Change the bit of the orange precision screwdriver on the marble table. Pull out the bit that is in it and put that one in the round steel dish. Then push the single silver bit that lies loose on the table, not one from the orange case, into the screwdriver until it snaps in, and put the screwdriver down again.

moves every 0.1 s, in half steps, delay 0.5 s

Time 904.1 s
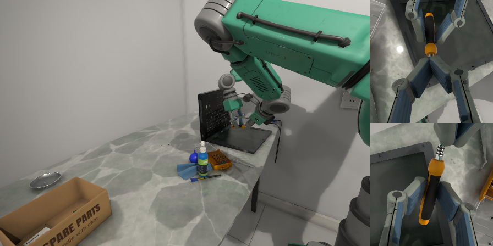C517 R564569452526593475412512454016e627482466 L570563437484565575569454555000e525473360

R526504548506542498500 L504494492
R533506566508556498500 L504492490
R539508578510564498500 L504492488
R541508580512566496500 L502492486
R541508582512570496500 L502492484
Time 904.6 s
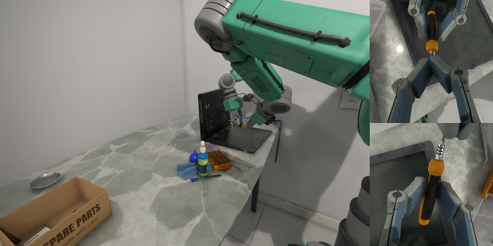C517 R565569453525593474410513459016e628481466 L570563436484565575569454555000e525473360

R539508584512572496500 L500492484500500500510
R541508584512570496500 L498490482500500500507
R541508582512570496500 L496488480500500500508
R539506582512570496500 L494486478
R539508582512572496500 L492486480500500500509
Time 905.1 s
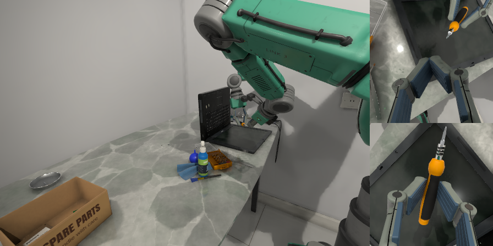C517 R574572471513595472402517511016e638478474 L571562434484565575569454555000e525472359

R539508584512570496500 L492488480
R539508582512568496500 L490488480500500500507
R539508580512568496500 L488486478
R539508580514568496500 L488486478500500500503
R539506582514570496500 L488486478
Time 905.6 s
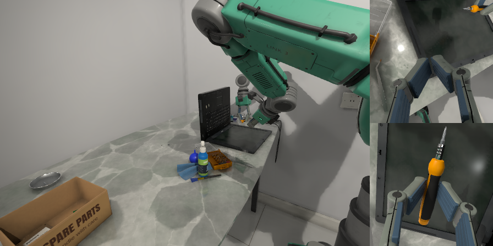C517 R584575493500597477429516568016e649474479 L570560429484565575569454555004e523470356

R539508582512570496500e500516506 L490488480
R537514578510562496500e494528510 L490488480
R533524572510550496500e490538512 L492488482500500500504
R521536562508534498500 L492488484
R516550554506520498500 L492490484
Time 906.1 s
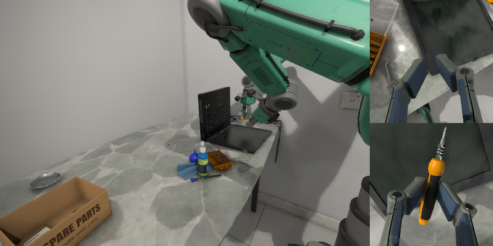C517 R594578515493599490483509598016e653473481 L567557424484565575569454555014e521467351

R510554544502508500500 L492490486
R506550532 L494492488
R502540518 L496494490e490504488
R500530506 L498494492
R500516500502500500500 L498496492
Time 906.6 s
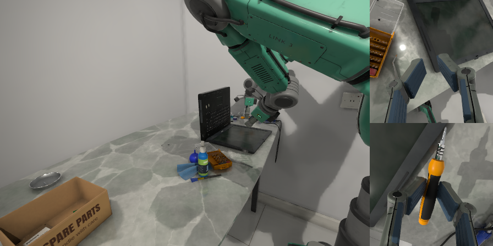C517 R602585535493600501527501596016e653479483 L565554420484565574569454555018e519465345

R500506498 L498494494
hold
hold
hold
R502500498500500500512
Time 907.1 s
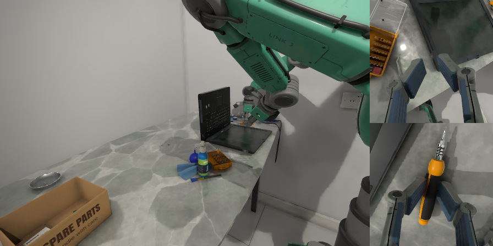C517 R602597541493600501529501596016e651493486 L564553418484565574569454555018e518464342

hold
hold
hold
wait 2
R500492496
R500486496
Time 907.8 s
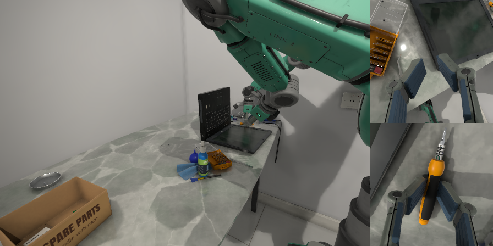C517 R602598541493600501529501596016e651494486 L563553418484565574569454555018e518464341

R500470496
R502454494
R508440488
R516428480
R526420470
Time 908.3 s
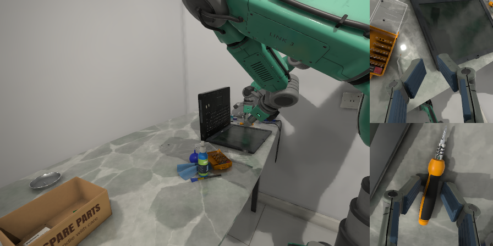C517 R603598541493600501529501596028e651494486 L563553418484565574569454555018e518464341

R536418462
R540420456
R540424456
R532438464
R522456476
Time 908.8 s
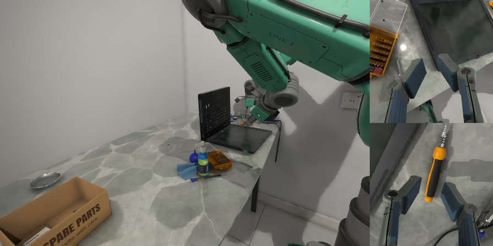C517 R605585539493600502529500596028e654484485 L563553418484565574569454555018e518464341

R512476486
R504488492
hold
hold
hold
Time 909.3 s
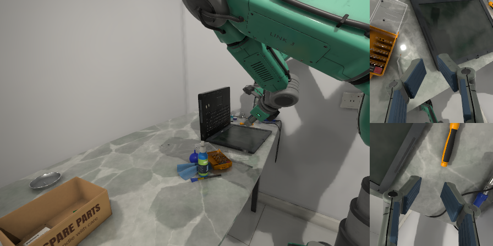C517 R614567530493600502529500596028e664463479 L563553418484565574569454555018e518464341

hold
hold
hold
hold
hold
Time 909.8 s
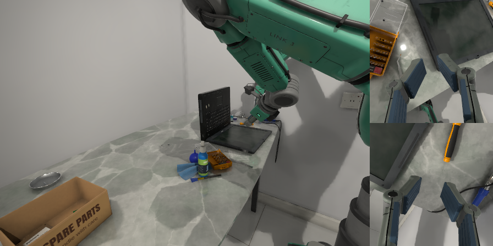C517 R615566529493600501529501596028e665460478 L563553418484565574569454555018e518464341

hold
hold
hold
hold
hold
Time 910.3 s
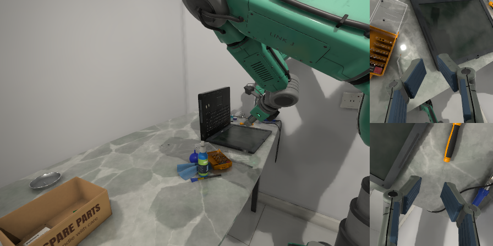C517 R615566529493600501529501596028e665460478 L563553418484565574569454555018e518464341

done
